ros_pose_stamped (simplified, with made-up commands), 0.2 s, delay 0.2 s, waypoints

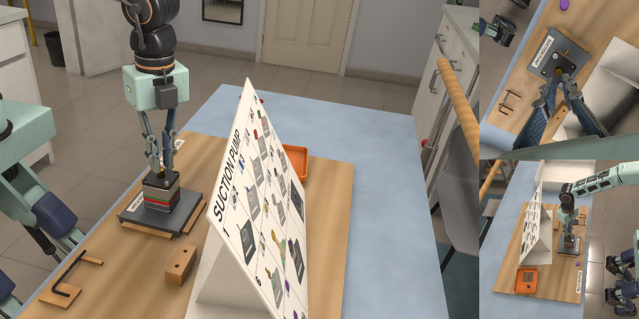R 486 -15 153, 0 1 -100, 66 75 1, 14. Base. Camera 778 -587 569, -20 82 -54, 96 27 6
pose: {position: {x: 0.4864, y: -0.0155, z: 0.1528}, orientation: {x: 0.352, y: 0.936, z: 0.004, w: 0.001}}
gripper: {position: 0.0137}
base: {forward: 0.0000, left: 0.0000, turn_left: 0.000}

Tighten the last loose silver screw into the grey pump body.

pose: {position: {x: 0.4792, y: -0.0079, z: 0.1529}, orientation: {x: -0.059, y: 0.998, z: 0.004, w: 0.000}}
base: {forward: -0.0003, left: 0.0000, turn_left: 0.000}
